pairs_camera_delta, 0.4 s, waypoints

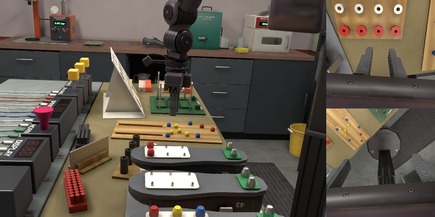R 230 -522 1270, -5 95 32, 58 -23 78, 110. L 32 5 975, -5 95 32, 21 -30 93, 27. Base. Camera 487, 5 -95 -32

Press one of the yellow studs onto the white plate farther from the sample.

R: position x=+0 y=+0 z=+0 rotation rx=-0.1 ry=+0.0 rz=-0.1 | L: position x=+39 y=+26 z=+143 rotation rx=+0.1 ry=+0.0 rz=-0.1 | base forward=+0 left=+0 turn_left=+0.0
